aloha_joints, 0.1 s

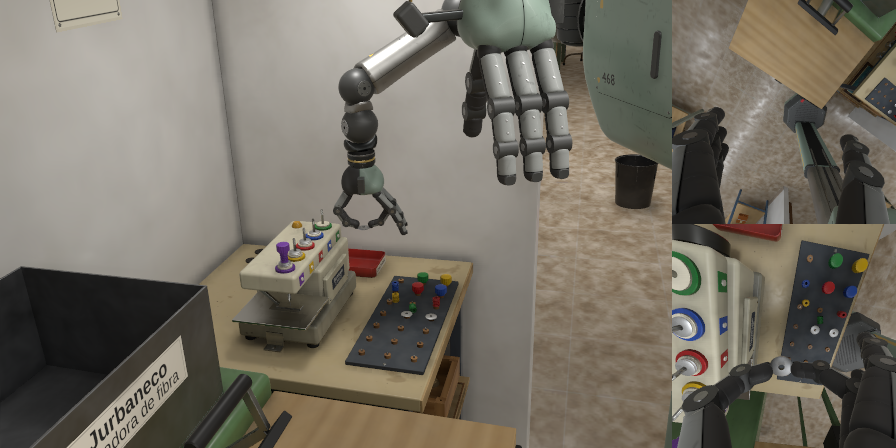R joints 85 77 -111 94 -64 -3 -58, 429 -514 213, 0 0 -100, -97 25 0, 18, tips 0 -21 129, 23 85 141, 0 14 131, -23 85 141. L joints -17 140 38 112 -78 47 -128, 442 300 624, 0 0 -100, 0 -100 0, 126, tips 0 76 145, 23 -74 147, 0 -74 147, -23 -74 147. Torso joints 924. Base. Camera 678 895 803, -12 -92 -37, -99 16 -7
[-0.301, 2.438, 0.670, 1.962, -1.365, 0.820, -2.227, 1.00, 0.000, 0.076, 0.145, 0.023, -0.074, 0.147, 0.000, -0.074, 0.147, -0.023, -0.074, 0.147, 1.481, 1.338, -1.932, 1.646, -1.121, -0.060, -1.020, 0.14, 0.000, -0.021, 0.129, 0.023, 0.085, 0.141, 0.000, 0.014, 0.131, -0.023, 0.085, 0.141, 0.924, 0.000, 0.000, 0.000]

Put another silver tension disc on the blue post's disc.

[-0.302, 2.440, 0.670, 1.960, -1.365, 0.820, -2.227, 1.00, 0.000, 0.076, 0.145, 0.023, -0.074, 0.147, 0.000, -0.074, 0.147, -0.023, -0.074, 0.147, 1.533, 1.300, -1.886, 1.533, -1.219, 0.001, -1.010, 0.02, 0.000, -0.018, 0.128, 0.023, 0.085, 0.141, 0.000, 0.009, 0.128, -0.023, 0.085, 0.141, 0.924, 0.000, 0.000, 0.000]
